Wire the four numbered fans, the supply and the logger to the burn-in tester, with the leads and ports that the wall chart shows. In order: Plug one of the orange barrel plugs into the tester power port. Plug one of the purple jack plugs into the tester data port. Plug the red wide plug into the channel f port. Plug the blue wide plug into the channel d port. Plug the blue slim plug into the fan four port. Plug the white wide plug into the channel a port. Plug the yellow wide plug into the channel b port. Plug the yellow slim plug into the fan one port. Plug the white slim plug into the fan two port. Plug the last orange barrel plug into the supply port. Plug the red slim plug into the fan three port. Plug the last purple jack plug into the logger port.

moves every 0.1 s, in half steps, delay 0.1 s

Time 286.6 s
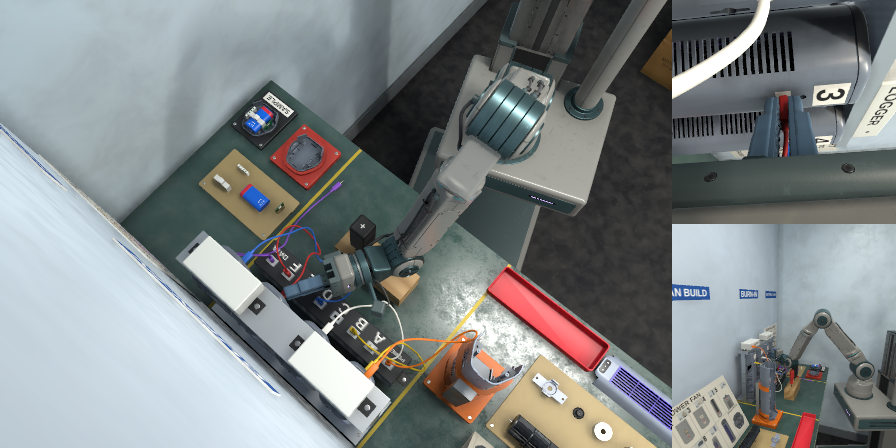C569 R459773319405500468500400500007e550697367

R502500504
hold
hold
R503500502500500500525
hold
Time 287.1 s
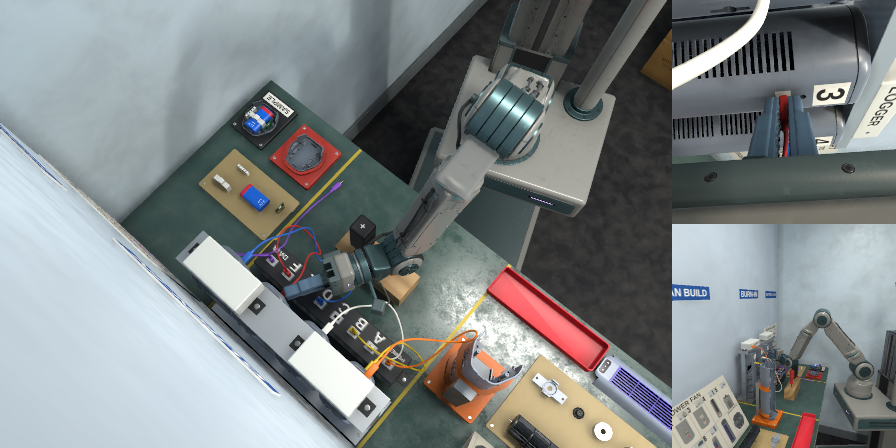C569 R460773319406500467500400500014e550697367

hold
R500500500
R503500502
R521498508
R544494517
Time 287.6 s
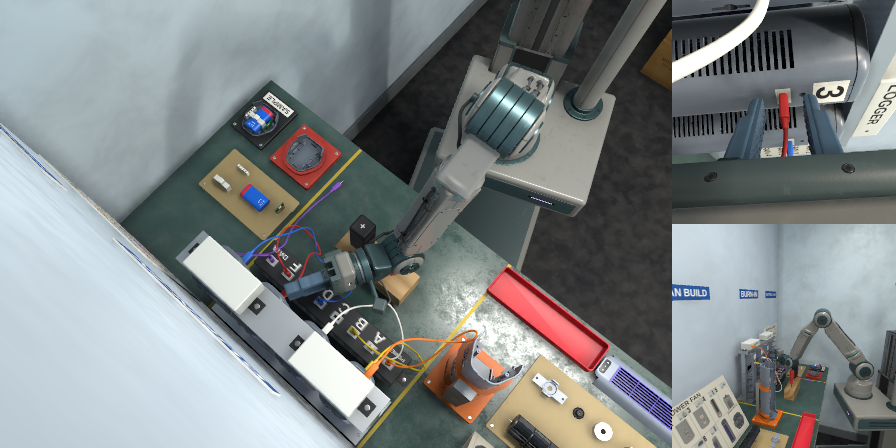C569 R462773320406500467500400500032e550696368

R561478524
R562460530
R545438530503498495500
R525428527508496489500
R505452528516494482500
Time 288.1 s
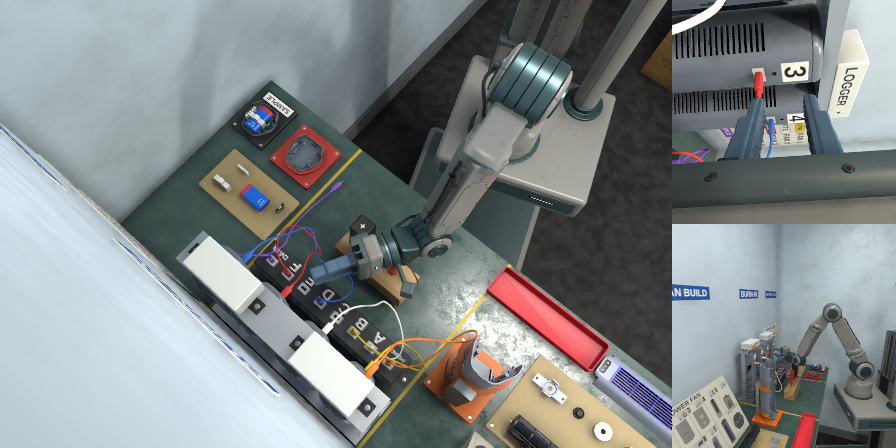C569 R473762326406504465497400497032e560685382

R497490525523490477500
R494516525527488473500
R495518528528486471500
R498516533527484473500
R498516533529482474500
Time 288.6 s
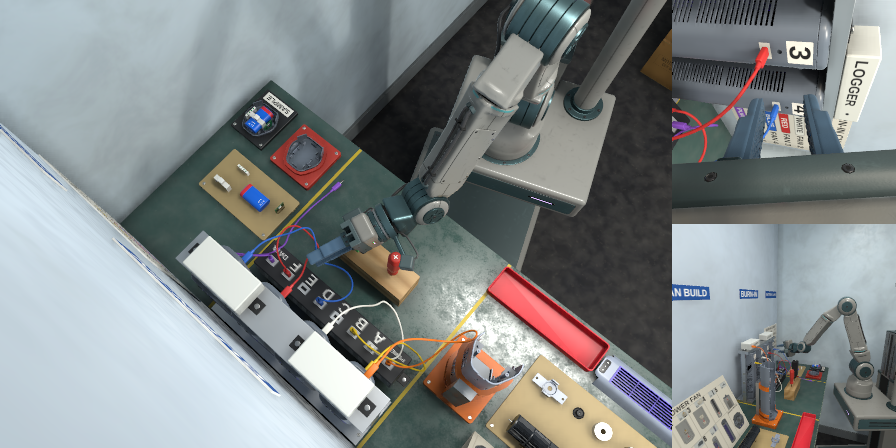C569 R473763333414532460477406475032e564678399

R499518536529482474500
R499516539527482475500
R501516540527480475500
R501514540528480478500
R501516540528480478500
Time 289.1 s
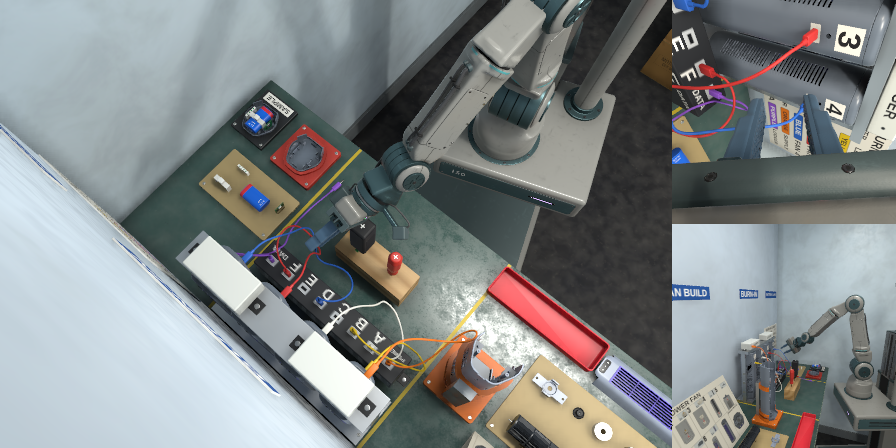C569 R473767342431558458465421449032e567676409

R501518540528478478500
R500520542528478478500
R499522543528478478500
R503526541526476477500e479502502
R501528540526476477500e474504499
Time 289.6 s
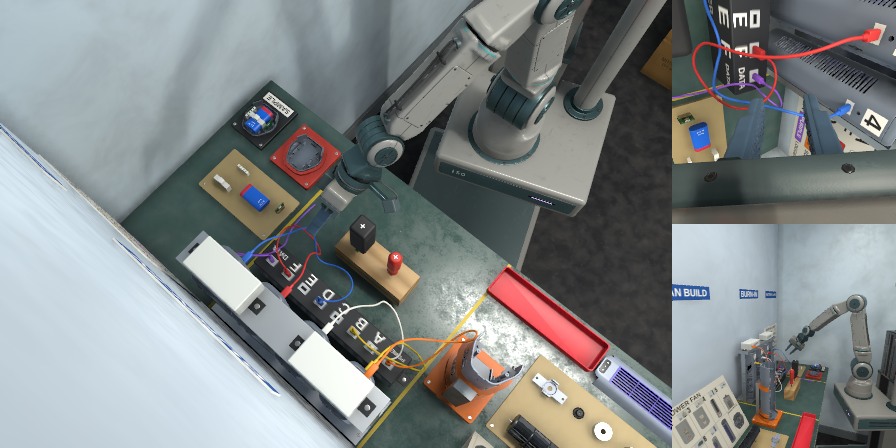C569 R473773353454581463465445424032e565676412

R503530541523476477500
R505532538523474477500
R505534538522474476500
R504536540522474476500
R505540538520476475500
